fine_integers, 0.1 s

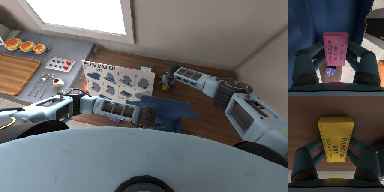R 556 -118 804, 24 0 -97, 3 100 1, 49, tips 19 -33 130, 19 33 131, -19 33 131, -19 -33 131. L 205 3 893, 0 -1 -100, -100 8 0, 44, tips 19 30 131, 19 -31 131, -19 -31 131, -19 30 131. Base. Head 6 66. Camera 112 7 1519, 40 4 -91, 11 -99 0
55557,-11769,80357,515,28951,24,4936,1862,-3260,13038,1857,3296,13080,-1857,3286,13085,-1857,-3272,13060,20542,319,89277,21261,-23092,98,4426,1895,2963,13057,1857,-3083,13107,-1857,-3059,13117,-1857,2993,13088,0,0,0,1061,11502

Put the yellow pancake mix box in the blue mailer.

55489,-11890,80094,514,28976,-11,3476,1864,-2027,12822,1857,1330,12618,-1857,1320,12622,-1857,-1269,12594,20628,229,89259,21261,-23088,95,2926,1890,1713,12758,1857,-1014,12570,-1857,-1075,12590,-1857,1035,12546,-16,0,1,1060,11493
